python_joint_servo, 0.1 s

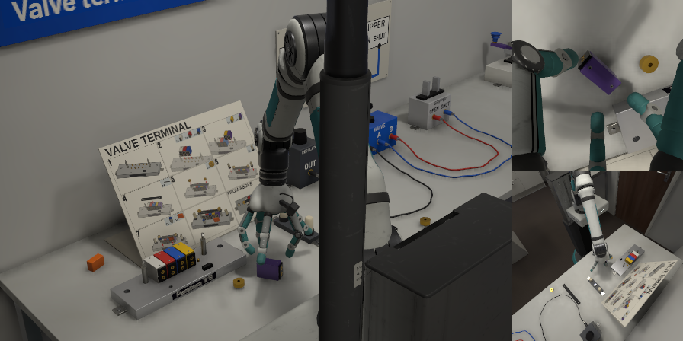R joints 26 30 109 8 52 -51, 479 -177 70, -13 18 -97, 94 34 -7, 72, tips 0 -44 147, 113 -37 129, 26 35 147, -26 36 147, -112 -37 130. Torso joints 726. Base. Camera -527 703 935, 68 -57 -45, -66 -75 -3
arm.servo_j([0.457, 0.528, 1.909, 0.132, 0.910, -0.888])
arm.gripper.move(0.072)
arm.move_thumb(0.000, -0.044, 0.147)
arm.move_index(0.113, -0.037, 0.129)
arm.move_middle(0.026, 0.035, 0.147)
arm.move_ring(-0.026, 0.036, 0.147)
arm.move_little(-0.112, -0.037, 0.130)
torso.move(0.726)
base.move(0.000, 0.000, 0.000)

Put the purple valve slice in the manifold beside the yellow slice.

arm.servo_j([0.457, 0.533, 1.910, 0.133, 0.903, -0.888])
arm.move_little(-0.114, -0.037, 0.128)
